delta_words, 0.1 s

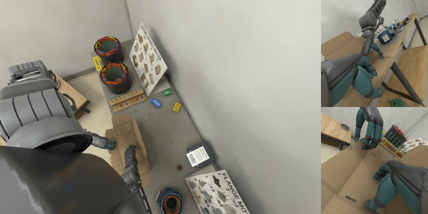R -177 913 21, 7 100 3, -32 -1 95, 69, tips 16 5 124, 20 88 125, 4 89 125, -12 90 122. L -318 885 78, 33 94 -9, -90 34 27, 38, tips 16 -17 125, 20 -70 126, 4 -71 126, -12 -71 122. Base. Head 55 69. Camera 930, 0 93 36, 100 0 0

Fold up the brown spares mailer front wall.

R right 2 down 8 near 4 tipnear 1 tipright 1 open 2t498500501i501503500m500500500r500500500 L right 25 up 21 away 10 tipaway 1 ccw 3 tipleft 4 close 17t498489498r500500500 B500500500
